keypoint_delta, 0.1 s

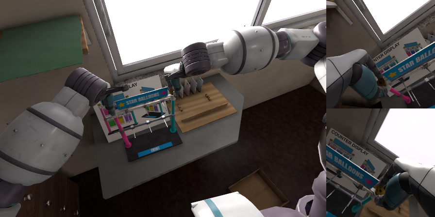R 20 523 538, -1 100 -1, -40 1 92, 11, tips 21 35 153, 23 78 155, 9 54 88. L -248 520 443, -1 100 -2, 35 -1 -94, 10, tips 23 -35 153, 24 -78 155, 9 -54 86. Base. Camera 865, -4 77 64, 100 5 0

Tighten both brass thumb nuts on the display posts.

R499500498495500512514500495t501505499i501495499m500499500 L497500500494500511512500494t500495499i501505499m500500501 B500500500
